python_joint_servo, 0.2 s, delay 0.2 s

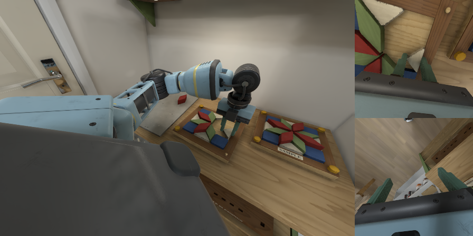R joints 158 35 -86 108 -56 102 -102, 412 -132 1062, 0 0 -100, 0 100 0, 110. L joints 114 61 -69 109 -91 102 79, 497 326 861, 1 -1 -100, 52 -85 1, 32. Torso joints 289. Base. Head 68 39. Camera 181 80 1201, 29 72 -63, 93 -37 0
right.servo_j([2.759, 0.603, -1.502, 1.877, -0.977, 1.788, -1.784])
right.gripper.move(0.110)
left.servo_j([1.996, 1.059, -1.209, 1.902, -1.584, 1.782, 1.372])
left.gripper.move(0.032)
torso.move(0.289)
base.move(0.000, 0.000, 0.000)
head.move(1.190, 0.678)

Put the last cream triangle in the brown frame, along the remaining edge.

right.servo_j([2.758, 0.603, -1.503, 1.876, -0.977, 1.788, -1.785])
left.servo_j([1.986, 1.054, -1.213, 1.900, -1.595, 1.772, 1.372])
left.gripper.move(0.023)
head.move(1.188, 0.677)
